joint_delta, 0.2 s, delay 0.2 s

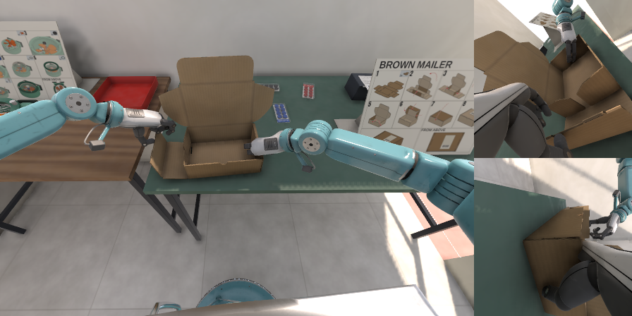R joints 62 44 -73 98 68 -30 -58, 567 -111 25, 62 8 -78, -6 100 6, 4, tips 14 39 122, 21 58 123, 5 58 124. L joints 81 50 -79 87 103 -44 -45, 584 195 89, 16 -9 -98, -37 92 -15, 23, tips 19 -21 106, 17 -74 107, 6 -43 74. Torso joints 248. Base. Camera 165 -6 511, 60 -6 -80, -9 -100 0

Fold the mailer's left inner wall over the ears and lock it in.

R487497492486496523478496t504524488i499490496m500492496 L530469490499488479530499t498500500i500500500m500500500 B500500500
